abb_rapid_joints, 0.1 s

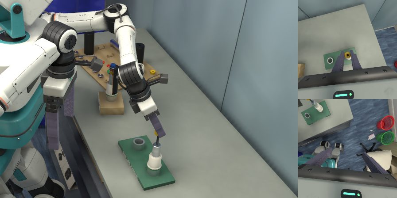R joints 142 62 -97 116 -50 113 -120, 300 -279 1152, 0 0 -100, 0 -100 0, 128. L joints 106 3 -102 82 -99 87 103, 547 2 969, 41 18 -89, 41 -91 0, 25. Torso joints 331. Base. Camera 557 -1138 1864, -4 83 -56, 99 12 10
T_ROB_R: MoveAbsJ [141.7,62.4,-97.3,115.6,-49.9,113.1,-119.9], vmax, fine, tool0;
T_ROB_R: g_MoveTo 128.0;
T_ROB_L: MoveAbsJ [105.9,3.3,-101.8,82.3,-99.1,87.1,102.8], vmax, fine, tool0;
T_ROB_L: g_MoveTo 24.7;
Set_torso [331.0];
Set_base [0.0,0.0,0.0];

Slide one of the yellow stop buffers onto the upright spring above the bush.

T_ROB_L: MoveAbsJ [105.4,3.5,-102.2,82.4,-99.6,86.6,102.8], vmax, fine, tool0;
T_ROB_L: g_MoveTo 15.8;
